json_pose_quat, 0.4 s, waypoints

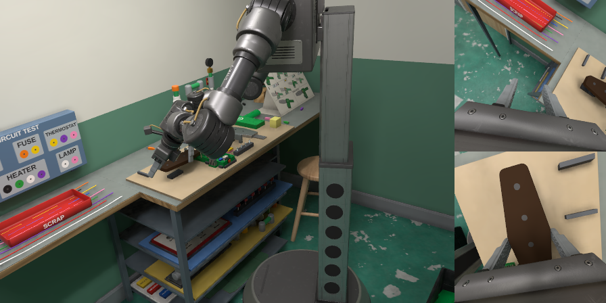R 518 -42 74, 6 16 -99, 92 -39 0, 79. L 480 290 186, 57 0 -82, 0 -100 0, 50. Base. Camera -134 1411 797, 27 -87 -41, -96 -26 -8
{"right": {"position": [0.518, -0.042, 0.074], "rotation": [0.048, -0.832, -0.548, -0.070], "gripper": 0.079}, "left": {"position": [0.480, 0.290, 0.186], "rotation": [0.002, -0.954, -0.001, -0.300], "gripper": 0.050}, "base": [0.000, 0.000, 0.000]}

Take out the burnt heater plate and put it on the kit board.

{"right": {"position": [0.519, -0.072, 0.092], "rotation": [0.042, -0.846, -0.525, -0.075], "gripper": 0.069}, "left": {"position": [0.480, 0.289, 0.186]}}
